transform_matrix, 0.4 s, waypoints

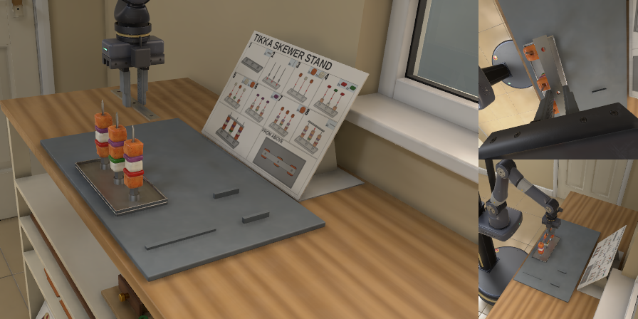R 497 -44 200, 0 0 -100, 100 0 0, 22. Base. Camera 56 -1072 585, 51 75 -42, 84 -54 6
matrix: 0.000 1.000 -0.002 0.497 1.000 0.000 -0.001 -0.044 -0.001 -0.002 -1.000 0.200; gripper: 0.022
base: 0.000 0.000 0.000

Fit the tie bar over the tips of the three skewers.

matrix: 0.001 1.000 -0.005 0.494 1.000 -0.001 0.002 -0.041 0.002 -0.005 -1.000 0.202; gripper: 0.012
